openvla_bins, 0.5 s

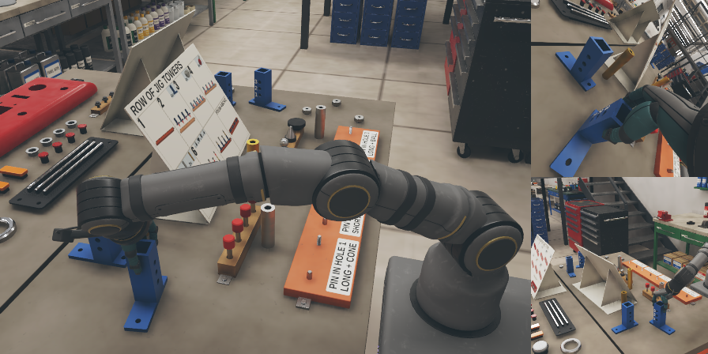R -210 137 798, 1 84 54, 10 -54 83, 36, tips 13 15 105, 18 63 106, 3 64 106. Base. Camera 1521, 0 -84 -54

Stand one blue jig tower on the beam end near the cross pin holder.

127 108 115 128 128 128 62 129 145 122 127 116 124 129 121 126 128 128 128
